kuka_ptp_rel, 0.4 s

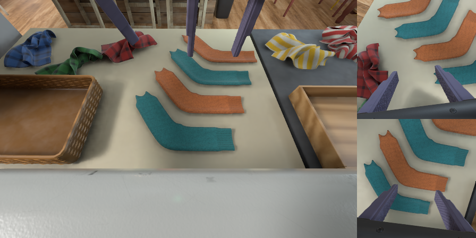R joints 124 23 -96 93 -58 96 -110, 412 -73 962, 0 0 -100, 0 -100 0, 84. L joints 120 42 -99 95 115 -78 -4, 505 134 952, 20 -31 -93, -84 -55 0, 83. Torso joints 192. Base. Head 0 60. Camera 137 0 1144, 50 0 -87, 0 -100 0

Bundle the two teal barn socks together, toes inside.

R: PTP_REL {A1 -4.35, A2 7.63, A3 -4.72, A4 0.25, A5 -5.99, A6 -2.37, A7 -8.86}
R: GRIP(65.6)
L: PTP_REL {A1 -5.69, A2 -14.35, A3 -2.51, A4 -15.97, A5 -0.92, A6 2.62, A7 -4.01}
L: GRIP(66.0)
SET_torso({t1 1.2})
